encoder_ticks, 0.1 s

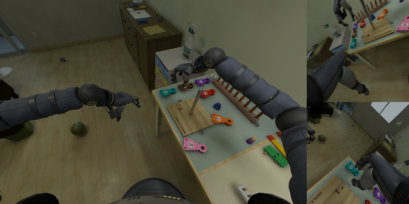R joints 61 40 -56 97 64 -67 13, 596 -128 181, -1 6 -100, 80 59 3, 36, tips 14 22 124, 24 72 125, 7 72 126, -9 41 66, -21 40 59. L joints 68 55 -84 123 57 -52 27, 461 120 123, 0 -1 -100, -70 72 -1, 96, tips 15 12 123, 24 -106 124, 6 -106 126, -10 -40 66, -21 -39 59. Torso joints 676. Base. Head 0 52. Camera 127 1 621, 62 0 -78, 0 -100 0
2739,2503,1406,3153,2775,1287,2192,36,14,22,124,24,72,125,7,72,126,-9,41,66,-21,40,59,2821,2674,1095,3442,2697,1452,2360,96,15,12,123,24,-106,124,6,-106,126,-10,-40,66,-21,-39,59,676,0,0,2048,2048,2634

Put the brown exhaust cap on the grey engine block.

2738,2504,1406,3156,2775,1287,2193,36,15,22,124,23,72,125,7,71,125,-9,41,66,-21,40,59,2820,2675,1096,3445,2695,1451,2362,95,15,13,123,24,-106,124,6,-106,125,-10,-40,66,-21,-39,59,676,57,-1,2014,2047,2632
